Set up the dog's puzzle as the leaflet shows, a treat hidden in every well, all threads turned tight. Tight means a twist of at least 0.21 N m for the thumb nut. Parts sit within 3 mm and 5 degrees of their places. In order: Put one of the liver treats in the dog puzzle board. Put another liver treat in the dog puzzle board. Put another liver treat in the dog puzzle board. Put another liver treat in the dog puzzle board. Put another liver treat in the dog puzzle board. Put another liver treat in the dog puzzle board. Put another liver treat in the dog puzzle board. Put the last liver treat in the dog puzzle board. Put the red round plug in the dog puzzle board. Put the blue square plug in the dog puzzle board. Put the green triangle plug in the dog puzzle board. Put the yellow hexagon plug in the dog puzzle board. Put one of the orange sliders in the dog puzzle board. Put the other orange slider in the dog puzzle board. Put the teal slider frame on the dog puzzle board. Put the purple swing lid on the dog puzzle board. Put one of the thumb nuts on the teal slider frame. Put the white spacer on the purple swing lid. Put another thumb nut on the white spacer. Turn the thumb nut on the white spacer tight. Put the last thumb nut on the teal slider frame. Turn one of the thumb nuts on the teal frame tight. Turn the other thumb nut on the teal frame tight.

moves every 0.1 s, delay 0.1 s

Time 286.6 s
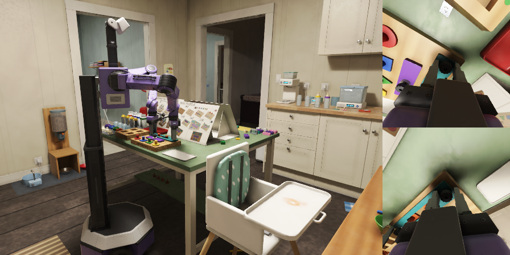C513 R470616655500600500531500405038e468519582 L428616698500600500532500595038e419503758

R500500500499426500500 L500500500500426500500e500500500
R500500500499426500500 L500500500500426500500
R500499500500427500500e499505497 L499500500500426500500e500500500
R499500500500427500500 L500500500500426500500
R499500500500426500500e498506496 L500499500500426500500e500499499
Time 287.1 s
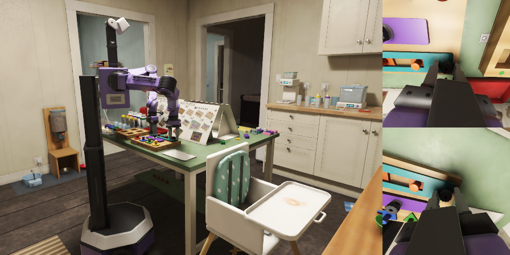C513 R470616655500600500598500480038e467521581 L428616698500600500433500575038e419503758

R500500500500426500500 L500499500500426500500e500500499
R500500500500426500500 L500500500501426500500
R500500500500427500500e499504498 L500500500501425500500e501500499
R500500500500427500500 L500500500500425500500
R500500500500426500500e499504498 L500500500500425500500e500500501
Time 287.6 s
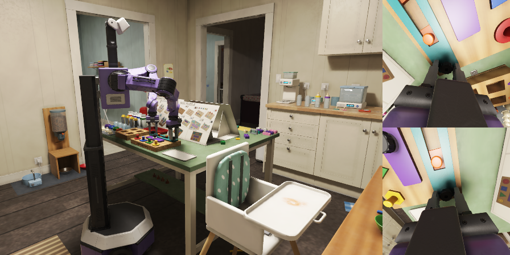C513 R469616655500600500566500575038e467523580 L428616698500600500402500479038e419503757

R500500500500426499500 L500500500500426500500
R500500500500426499500e499505497 L500500500500426500500e500500500
R500500500500426500500 L500500500500426500500
R500500500500427500500e499505497 L500500500500426500500e500501500
R500499500500428500500 L500499500500427500500e500501499
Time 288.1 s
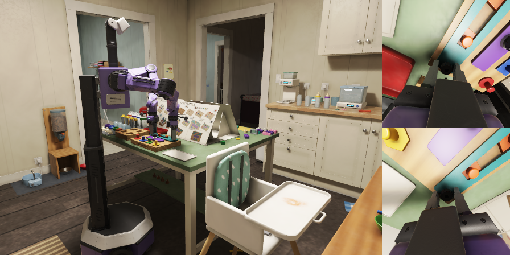C513 R469616655500600500468500595038e466525580 L428616698500600500471500404038e420502757

R500500500500436500500 L500500500500435500500
R500500500500447500500e499503498 L499500500500447499500e500500500
R500500500500466500500 L499500500500466499500
R500500500500482500485 L499500500500482500486
L500500500
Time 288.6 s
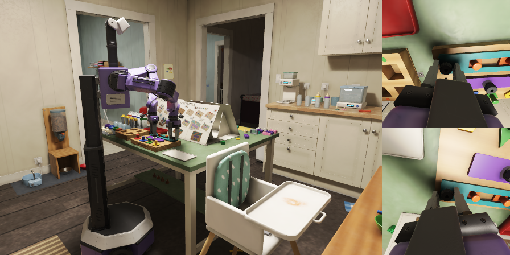C513 R469616655500600500408500539038e466526579 L428616698500600500553500415038e420502757

hold
hold
hold
R501500499500501499492 L500500500500500500492
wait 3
R501500499500517500500 L500500500500517500500
R501500499500534500500e500499501 L500500500500534500500e499501502
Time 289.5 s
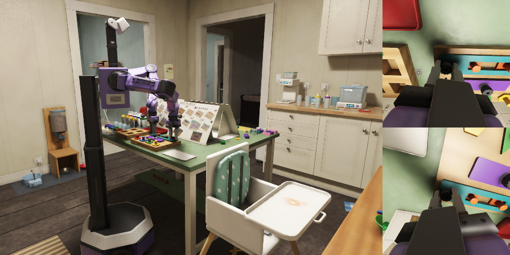C513 R469616655500600500406500533028e466526579 L428616698500600500558500419029e420502757

R501500499500553500500 L500500500500553500500
R501500499500564500500e501498501 L500500500500564500500e500502501
R501500499500571500500 L500500500500571500500e500501500
R501500499500574500500 L500500501500573500500e499502502
R501500499500575500500 L500500501500574500500
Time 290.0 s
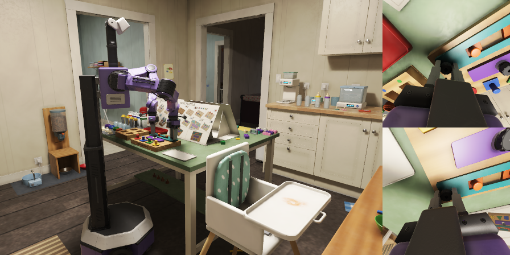C513 R469616655500600500448500585028e466525579 L428616698500600500492500400029e420502757

R501500500500575500500e501497502 L500500501500574500500e499502502
R501500500500575500500 L500500501500574500500
R501500500500574500500e501497501 L500500501500574500500e499502502
R501500500500574500500 L500500501500574500500e499502502
R501500500500575500500 L501500501501574500500
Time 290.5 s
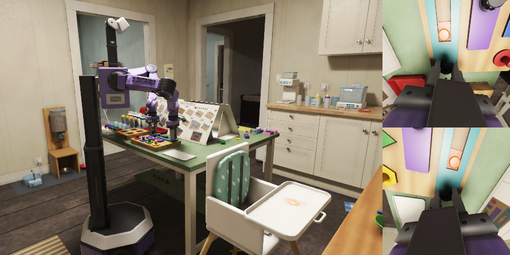C513 R469616655500600500548500588028e467524580 L428616697500600500410500457029e420503757

R501500500500575500500e501496501 L501500501501575500500e500501501
R501500500500575500500 L501500501500575500500
R501500500500575500500e500497501 L501500501500574500500e499501501
R501500500500575500500 L501500501500574500500e499501502
R501500500501574500500 L501500501501574500500
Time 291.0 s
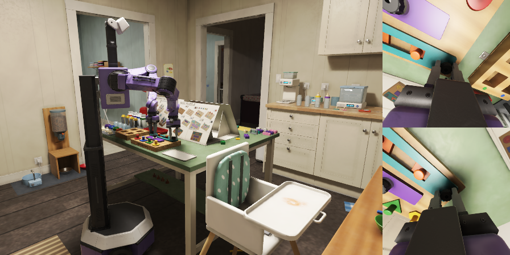C513 R469616655500600500600500502028e467522581 L428616697500600500418500558029e419503757

R501500500500574499500e501496501 L501500501500574500500e499502502
R501500500500574499500 L501500501500574500500
R502500500500574500500e501496502 L502500501500575500500e499502502
R502500500500574500500 L502500501500575500500
R502500500500574500500e501496502 L502500501500575500500e500501500
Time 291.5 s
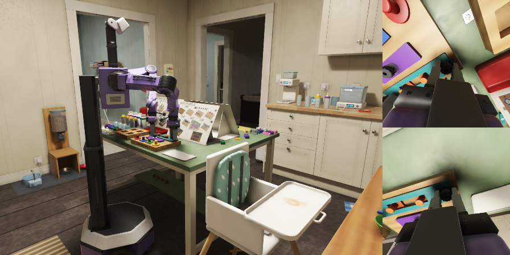C513 R469616655500600500552500414028e468520582 L428616698500600500510500600029e419503758

R502500500500574499500 L502500500500574500500e500502500
R502500500500573499500 L501500500500573500500
R502500500500565499500e501496501 L501500500500565500500e500502500
R502500500500553499500 L501500500500554500500
R502500500500535500500 L501500500500535500500
